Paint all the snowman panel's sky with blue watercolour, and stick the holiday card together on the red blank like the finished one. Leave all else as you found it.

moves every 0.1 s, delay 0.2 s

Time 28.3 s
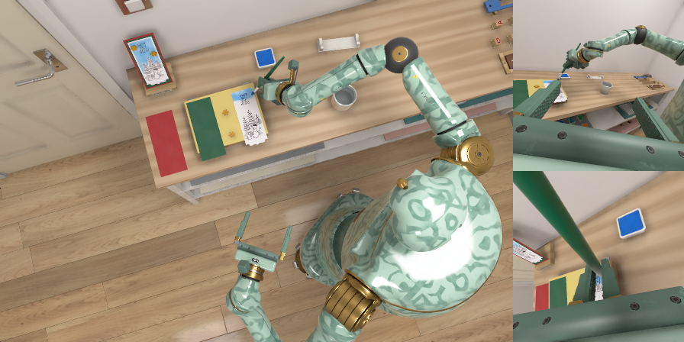C581 R506835377452568556588540527011e595768368 L510799263531507595595496469110e530825156

R482501494
R481502494
R481502494
R481502494
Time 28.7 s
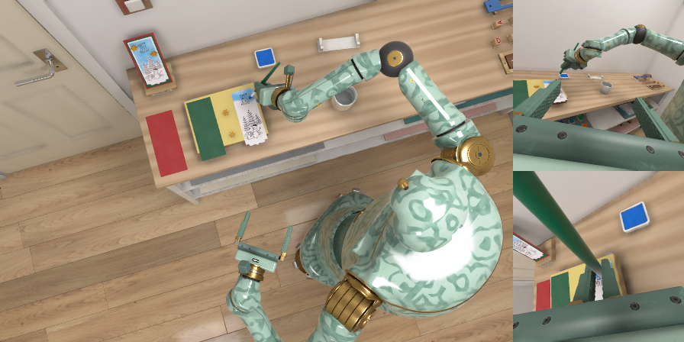C581 R502835373453568556588539527011e590768365 L510799263531507595595496469110e530825156

R481501495
R482501494
R490501489
R501501486
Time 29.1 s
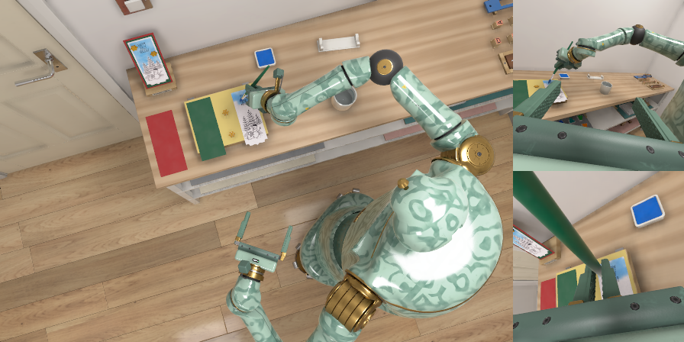C581 R494835371453568556588539527011e584770360 L510799263531507595595496469110e530825156

R510501492
R516501501
R518501505
R518501506
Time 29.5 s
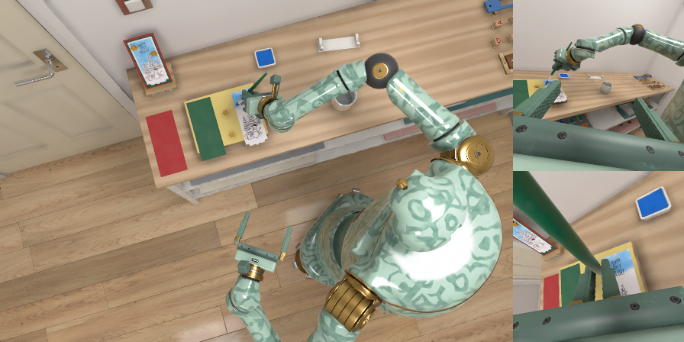C581 R493835367452567556588540527011e583770359 L510799263531507595595496469110e530825156

R519501506
R519501506
R519501506
R517500506
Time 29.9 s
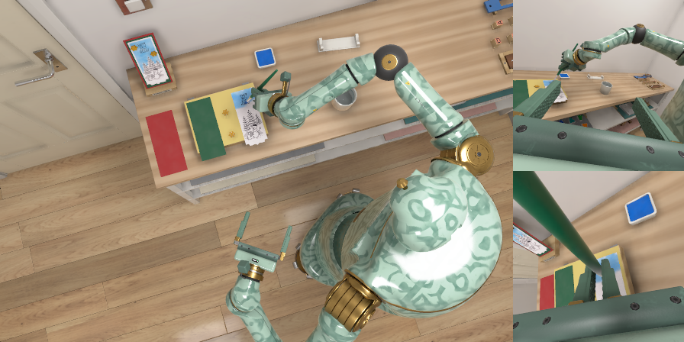C581 R501835369452568556588540527011e589768364 L510799263531507595595496469110e530825156

R511500504
R504499501
R502490501
R505480501500502499500
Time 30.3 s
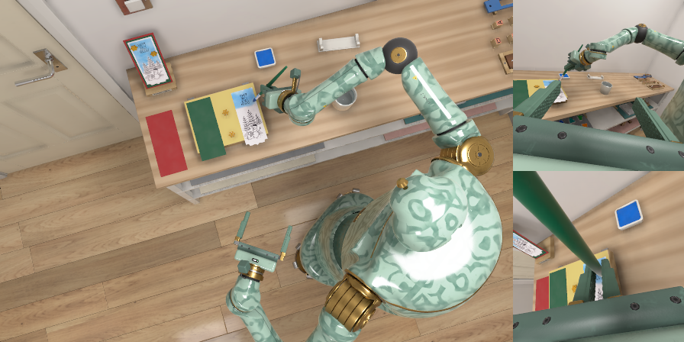C581 R507835371452568556588540527011e594767367 L510799263531507595595496469110e530825156

R520476499500507498500
R536479497500513496500
R545483496500517494500
R549486496499518493500
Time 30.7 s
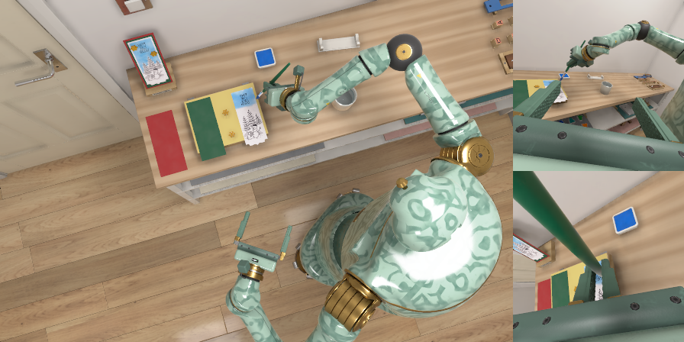C581 R511828371456569558590538523011e596761367 L510799263531507595595496469110e530825156

R550488497499518493500
R550490497499519493500
R550492497500519493500e509486499
R549493497500519493500e510490501
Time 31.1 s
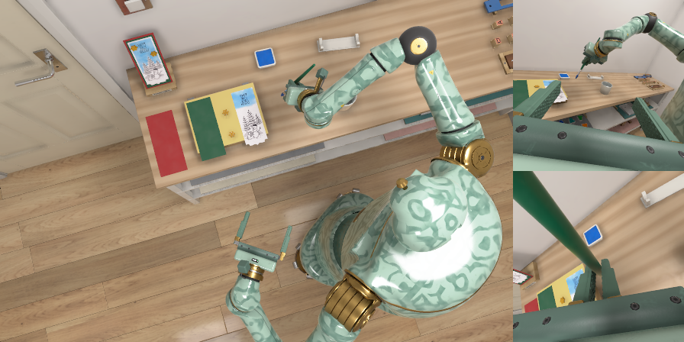C581 R532822370478572565595530499011e600751367 L510799263531507595595496469110e530825156

R549494497499519493500
R547495497499518493500
R538497498500514495500
R527498499500510496500
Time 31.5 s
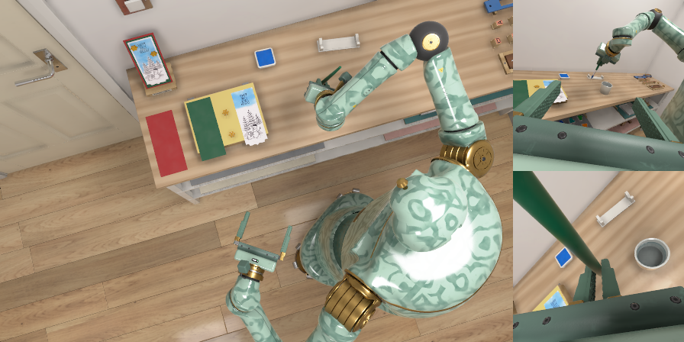C581 R553819369504574567594520473011e605746367 L510799263531507595595496469110e530825156

R515499500500506498500
hold
hold
hold
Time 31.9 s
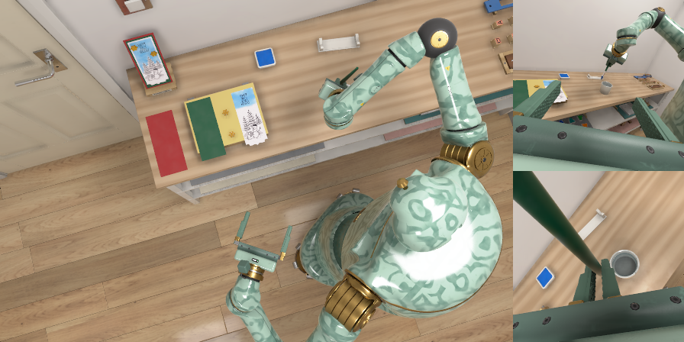C581 R565818369518574565590515458011e609744368 L510799263531507595595496469110e530825156

R510503501
R522506503
R530510505
R532514505
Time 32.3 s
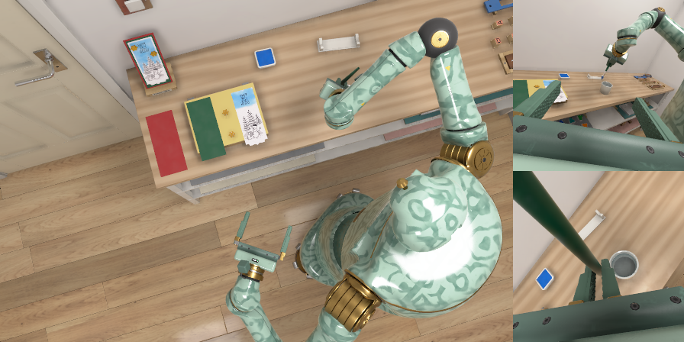C581 R567818369518573565589515458011e610744369 L510799263531507595595496469110e530825156

R521522504
R508528502
R501529501
R500527500
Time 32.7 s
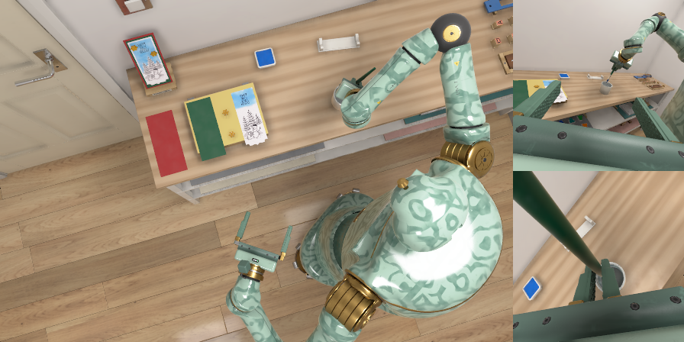C581 R579825371518573565590515458011e618747373 L510799263531507595595496469110e530825156

R503517499
R505504498
R504488498
R501475499
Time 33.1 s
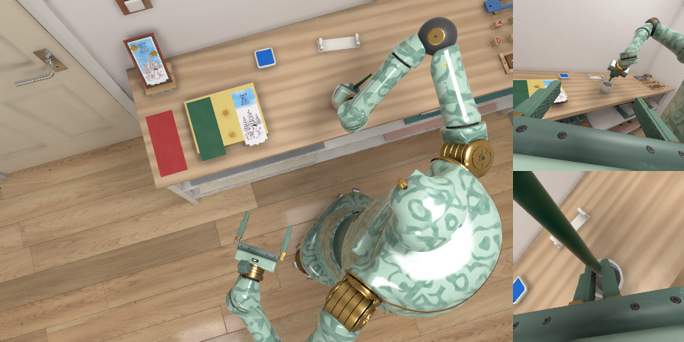C581 R579836371518573566590515458011e614754374 L510799263531507595595496469110e530825156

R500467500e514481497
R497466501
R485474504500497501500
R471485507501494504500
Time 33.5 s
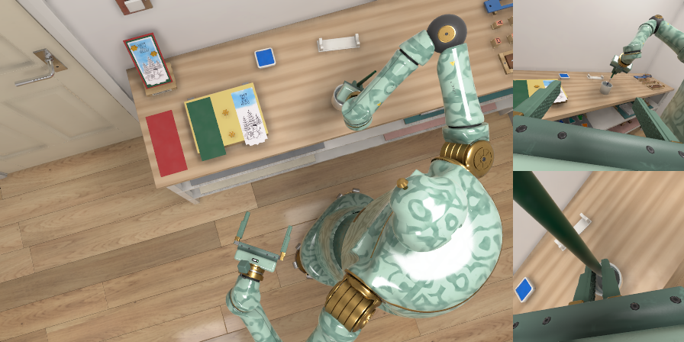C581 R580827371518574565590515458011e618748373 L510799263531507595595496469110e530825156

R462495509502493505500
R458503511501491506500
R457507511501490507500
R457508511501490507500
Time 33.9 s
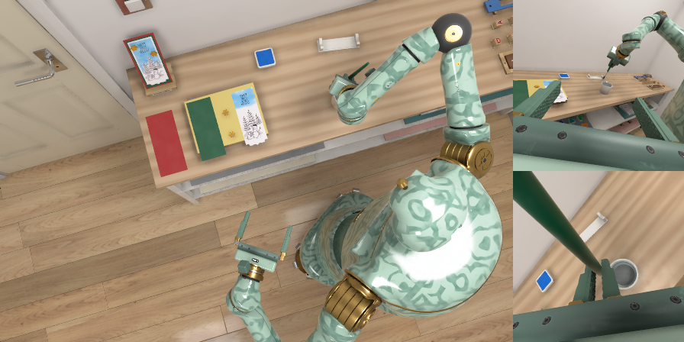C581 R569820374510573567591520464011e616745371 L510799263531507595595496469110e530825156

R457509511501490507500
R457511511502490507500
R458513512502491507500
R460513511501491507500
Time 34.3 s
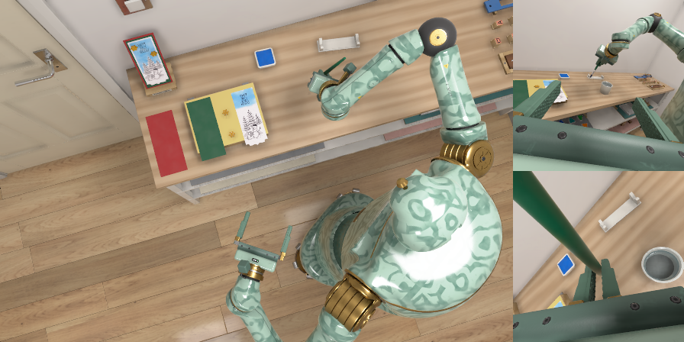C581 R550823378494573568593529478011e610750371 L510799263531507595595496469110e530825156

R468510509501492506500
R478508506501494504500
R489504502
R497501500500499501500
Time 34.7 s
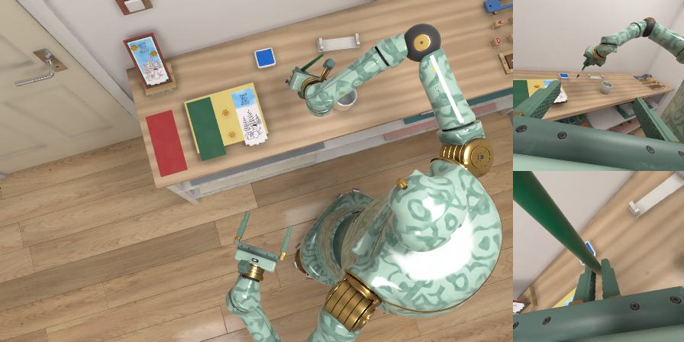C581 R533828383479570568592537490011e604757371 L510799263531507595595496469110e530825156

hold
hold
hold
R497502508
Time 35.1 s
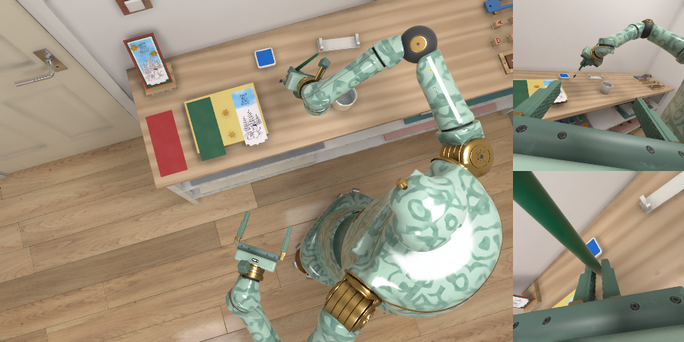C581 R530830383476570568592539493011e603758371 L510799263531507595595496469110e530825156

R492504518
R487507528
R483509535
R481510538
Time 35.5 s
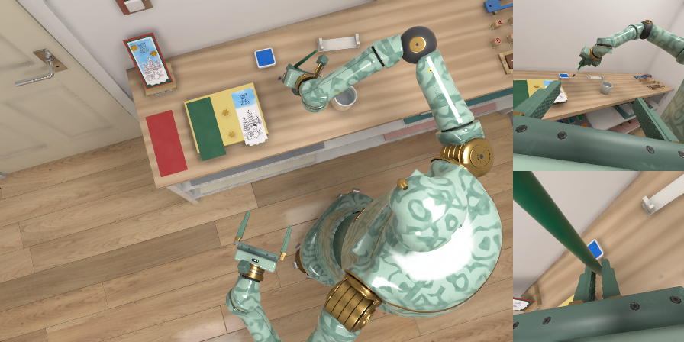C581 R528831387476570568592539492011e603760371 L510799263531507595595496469110e530825156

R481509538
R484510533
R487513527
R492514515
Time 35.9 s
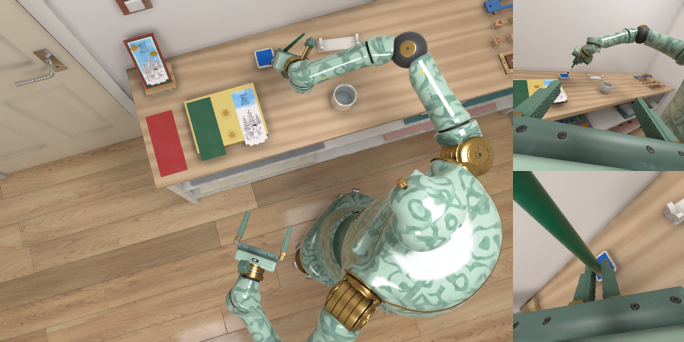C581 R520835403477570567592538492011e599767371 L510799263531507595595496469110e530825156

R498512505
R502506500
R504504499
R506504499
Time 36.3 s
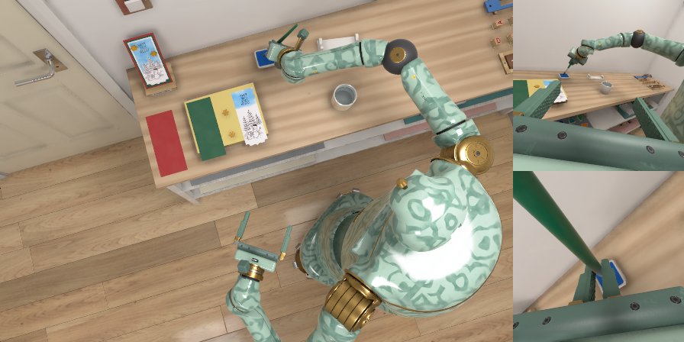C581 R517840411476570568592539492011e596774369 L510799263531507595595496469110e530825156

R507503499
R508503499
R507502499
R503502499
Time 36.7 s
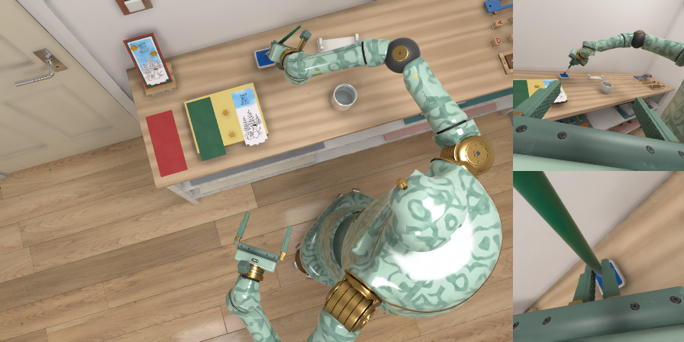C581 R518841411474569568591541493011e598773371 L510799263531507595595496469110e530825156

R499502500
R497503500
R495503500
R494503500
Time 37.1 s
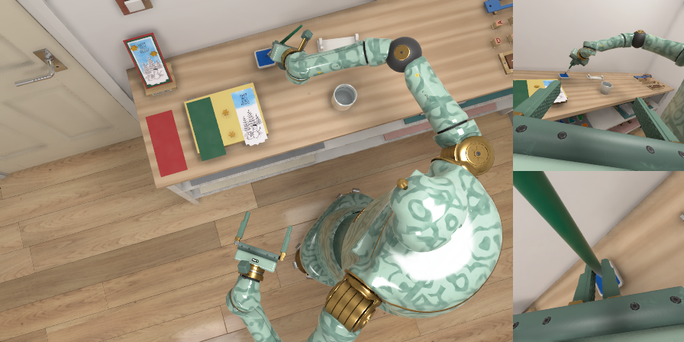C581 R519841411475569568591540493011e599773371 L510799263531507595595496469110e530825156

R494504500
R498504500
R502504499
R505504499
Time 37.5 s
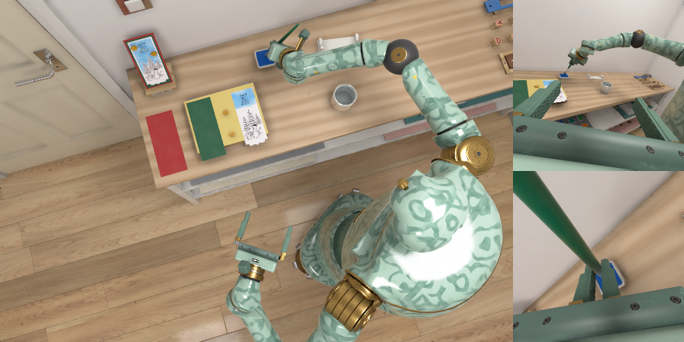C581 R517840411476569568592539492011e596774369 L510799263531507595595496469110e530825156

R506504499
R507503499
R507502498
R503502499
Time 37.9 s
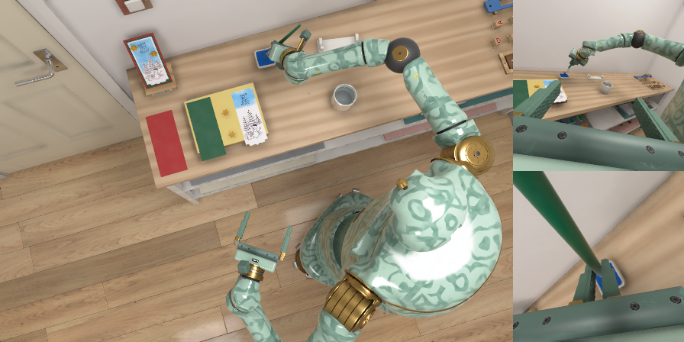C581 R518841411475569568591541493011e598773371 L510799263531507595595496469110e530825156

R499502500
R496503500
R495503500
R494503500
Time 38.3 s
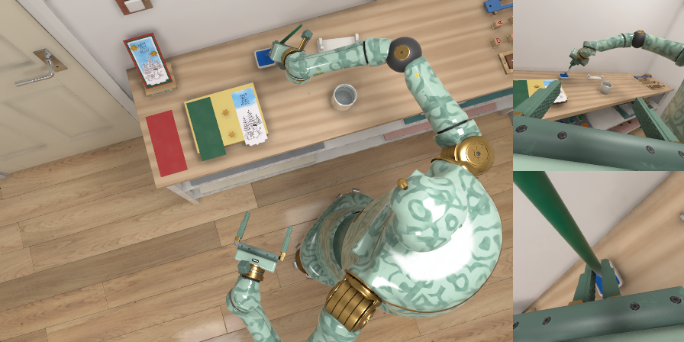C581 R519841411475569568591540493011e599773371 L510799263531507595595496469110e530825156

R494504500
R498504499
R502502499
R502493499
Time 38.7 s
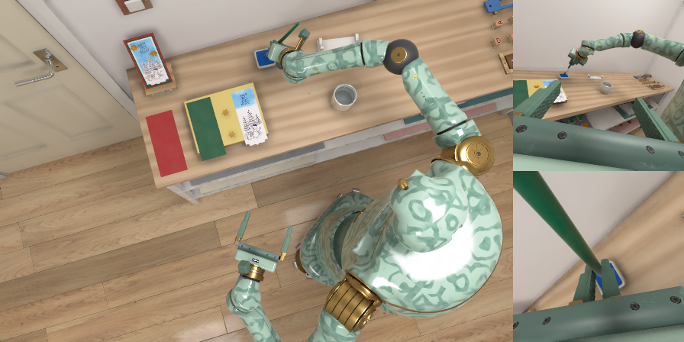C581 R517840411476569568592539492011e596774369 L510799263531507595595496469110e530825156

R500483497
R496475487500498500500
R492477476500495500500
R487482466500492500500
